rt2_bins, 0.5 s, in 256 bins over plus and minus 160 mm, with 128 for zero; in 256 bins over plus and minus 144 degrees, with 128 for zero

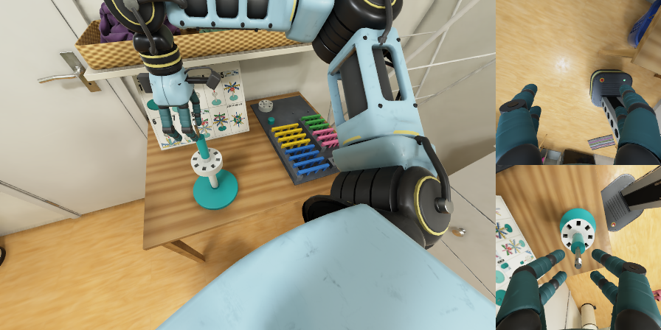R 433 -118 307, -1 0 -100, -80 60 1, 37, tips 18 -26 131, 19 27 131, -19 26 131, -19 -26 131. L 354 379 236, 0 0 -100, 0 -100 0, 112, tips 19 66 131, 19 -66 131, -19 -66 131, -19 66 131. Base. Head -38 54. Camera 110 -44 572, 46 -36 -81, -62 -79 0

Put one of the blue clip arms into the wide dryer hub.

0 128 128 145 128 128 128 170 128 128 128 128 128 128 128 128 128 128 128 128 128 128 128 128 128 128 0 128 128 128 128 128 128 128 128 128 128 128 128 128 128 128 128 128
